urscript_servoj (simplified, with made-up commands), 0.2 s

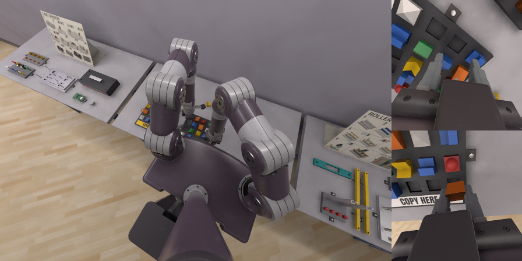R joints -52 49 23 112 2 -4 40, 244 49 87, 0 0 -100, 18 -98 0, 29. L joints 13 41 41 105 1 -7 107, 326 250 72, 0 0 -100, 86 51 0, 48. Torso joints 888. Base. Camera -9 29 888, 32 17 -93, 47 -88 0
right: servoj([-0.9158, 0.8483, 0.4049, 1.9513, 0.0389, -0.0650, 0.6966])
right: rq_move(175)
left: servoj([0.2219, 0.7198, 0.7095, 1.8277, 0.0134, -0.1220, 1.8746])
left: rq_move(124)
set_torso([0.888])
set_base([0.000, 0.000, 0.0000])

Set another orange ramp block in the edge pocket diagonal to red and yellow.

right: servoj([-1.0267, 0.9264, 0.3190, 1.8891, 0.0225, -0.0015, 0.9074])
right: rq_move(208)
left: servoj([0.2328, 0.7324, 0.7186, 1.7484, 0.0102, -0.0615, 1.9319])
set_torso([0.892])
set_base([0.000, 0.000, 0.0004])
